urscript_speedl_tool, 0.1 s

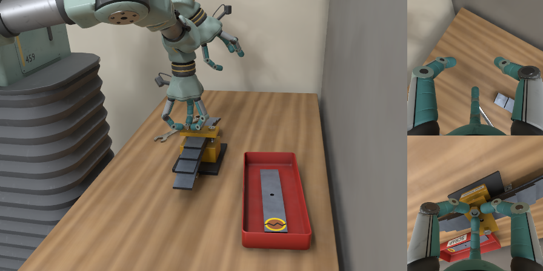R -61 435 947, 0 100 0, 93 0 37, 24, tips 0 -20 133, 17 10 132, -17 10 133. L 71 327 1256, 61 78 12, 61 -37 -70, 80, tips 0 48 147, 41 -24 147, -41 -24 147. Base. Camera 1368, -2 44 90, 100 4 0

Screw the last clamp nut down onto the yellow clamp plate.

speedl(in_tool([0.000, 0.000, 0.000, 0.00, 0.00, 0.00]), a=5) # right
rq_move(223) # right
set_thumb([0.000, 0.045, 0.001]) # right
set_index([-0.041, -0.021, 0.001]) # right
set_middle([0.041, -0.031, -0.001]) # right
speedl(in_tool([0.000, 0.000, 0.000, 0.00, 0.00, 0.00]), a=5) # left
rq_move(111) # left
set_thumb([0.000, 0.000, 0.000]) # left
set_index([0.000, 0.000, 0.000]) # left
set_middle([0.000, 0.000, 0.000]) # left
set_base([0.000, 0.000, 0.00])
